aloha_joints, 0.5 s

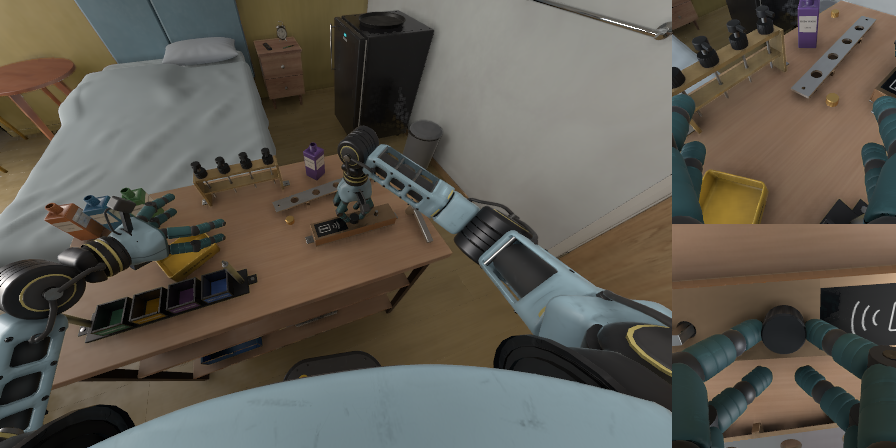R joints 53 22 -54 84 -127 103 130, 514 -112 54, 0 0 -100, -12 99 0, 24, tips 19 -20 131, 19 20 131, -19 15 130, -19 -16 130. L joints -26 35 26 142 -114 56 -113, 440 247 192, 76 -47 -44, -56 -82 -9, 112, tips 19 66 131, 19 -66 131, -19 -66 131, -19 66 131. Torso joints 679. Base. Camera 124 -9 568, 57 -8 -82, -14 -99 0
[-0.456, 0.619, 0.452, 2.481, -1.992, 0.985, -1.964, 1.00, 0.019, 0.066, 0.131, 0.019, -0.066, 0.131, -0.019, -0.066, 0.131, -0.019, 0.066, 0.131, 0.927, 0.378, -0.945, 1.468, -2.221, 1.803, 2.270, 0.21, 0.019, -0.020, 0.131, 0.019, 0.020, 0.131, -0.019, 0.015, 0.130, -0.019, -0.016, 0.130, 0.679, 0.000, 0.000, 0.000]

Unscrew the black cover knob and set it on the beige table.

[-0.457, 0.619, 0.453, 2.482, -1.992, 0.985, -1.964, 1.00, 0.019, 0.066, 0.131, 0.019, -0.066, 0.131, -0.019, -0.066, 0.131, -0.019, 0.066, 0.131, 1.037, 0.439, -1.141, 1.533, -2.066, 1.712, 1.083, 0.06, 0.019, 0.001, 0.123, 0.019, -0.011, 0.116, -0.019, -0.010, 0.117, -0.019, 0.009, 0.118, 0.679, 0.000, 0.000, 0.000]
